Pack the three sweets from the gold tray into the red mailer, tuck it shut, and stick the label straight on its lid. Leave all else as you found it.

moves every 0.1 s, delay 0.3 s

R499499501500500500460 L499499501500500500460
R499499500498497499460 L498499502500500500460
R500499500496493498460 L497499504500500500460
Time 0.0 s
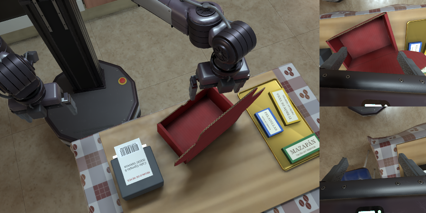C566 R426672323500600500598500518110e357621382 L535664335500600500598500518110e471620398

R500500500494490497500 L494499507
R500499499492487496500 L492498509
R499499499491486495460 L490499512500501500463
R500499499492486495460 L488499515
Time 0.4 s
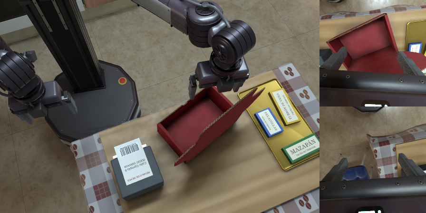C566 R426672323503600495596499527096e354621383 L534664337500600500598500518097e469621399

R501499499492486495463 L487499516
R501499499491486495500 L488499516
R501499499491486496500 L489500515
R501499499491486496500 L490499512
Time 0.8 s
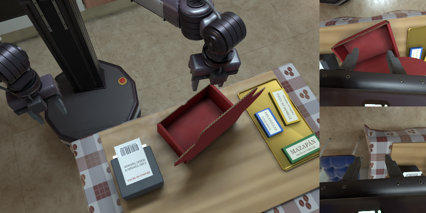C566 R427672322512598483588497548038e347621385 L530664343500600500599500517060e464621404

R501499499492487495500 L492499509
R500499500494489496500 L495499507500501500500
R500499500496492498500 L497499504
R500499500498497499500 L498500502
